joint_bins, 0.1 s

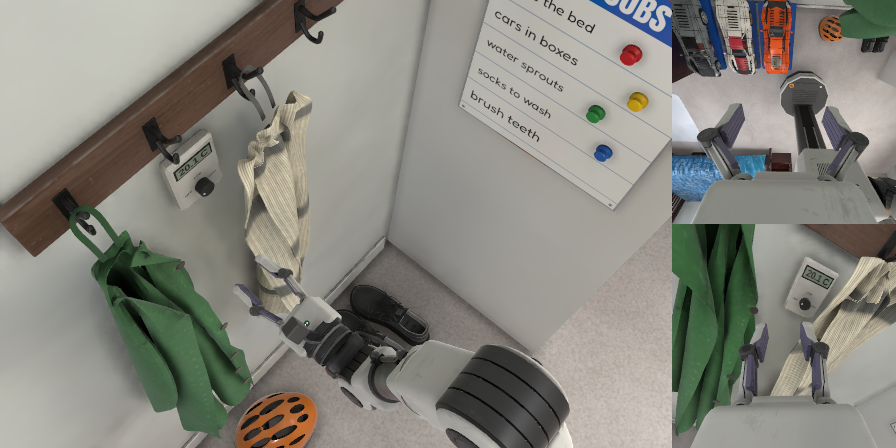R joints 155 -1 133 0 69 -24, 623 -244 1221, 100 0 0, 0 -90 43, 42. L joints 157 0 79 0 -78 0, 564 248 1251, 0 0 -100, 0 -100 0, 96. Torso joints 663. Camera 300 -47 2113, 29 -34 -89, -75 -66 1

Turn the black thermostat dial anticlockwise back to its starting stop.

done
